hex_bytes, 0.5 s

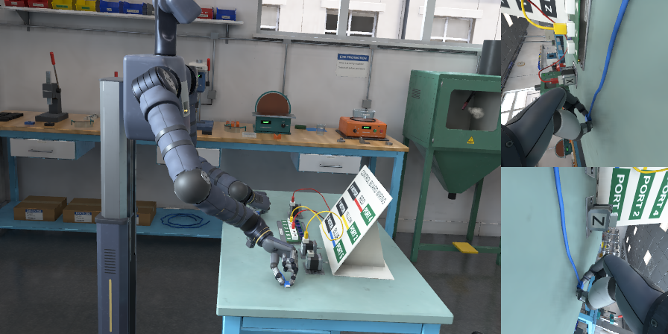R 148 666 1308, 10 63 -77, 99 0 13, 3, tips 15 33 124, 16 59 125, 7 44 67, -10 40 58, -21 40 53. L 71 666 1905, -11 63 77, -99 0 -14, 2, tips 15 -35 124, 16 -61 125, 6 -45 67, -10 -41 59, -21 -40 53. Base. Camera 679, 1 24 97, 100 -6 0

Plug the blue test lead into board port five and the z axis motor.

63285066C815918989FFF7F778F82D7E987783D8028107D57F58157EE7FA8117E674B7DB6498179476BEFEA7F587F8317ED77D82E8027FD7D88017F87EE7FA7F37EF800800800
